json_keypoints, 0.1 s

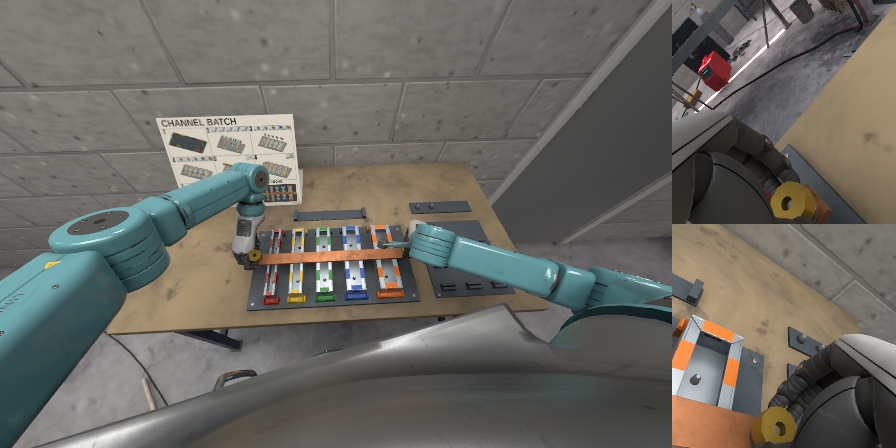R 358 -294 77, 0 1 -100, 80 -61 0, 26, tips 15 24 124, 21 65 125, 4 66 126. L 445 129 77, -1 0 -100, 93 -37 0, 26, tips 15 -26 124, 22 -66 125, 4 -67 125. Base. Head -15 55. Camera 111 -18 638, 55 -15 -82, -26 -97 0
{"right": {"points": [357.7, -294.8, 196.8, 339.5, -279.6, 76.9, 376.3, -307.6, 76.7], "thumb": [14.8, 24.4, 124.2], "index": [20.9, 65.3, 125.1], "middle": [4.1, 65.9, 125.5]}, "left": {"points": [445.2, 128.9, 196.6, 465.8, 120.2, 76.5, 423.3, 137.3, 76.7], "thumb": [15.3, -25.5, 123.7], "index": [21.9, -65.7, 124.6], "middle": [4.5, -66.9, 124.9]}, "base": [0.0, 0.0, 0.000], "head": [-0.261, 0.961]}

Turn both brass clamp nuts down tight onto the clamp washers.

{"right": {"points": [356.6, -294.3, 196.8, 345.4, -283.7, 76.8, 367.9, -305.2, 76.8], "thumb": [16.3, 44.9, 118.2], "index": [20.9, 53.8, 121.6], "middle": [4.1, 57.8, 122.5]}, "left": {"points": [443.2, 127.3, 197.6, 457.0, 121.1, 77.5, 428.5, 132.8, 77.6], "thumb": [14.1, -49.0, 115.9], "index": [20.5, -52.8, 120.5], "middle": [4.8, -58.8, 122.2]}, "base": [-0.2, 0.1, 0.000]}
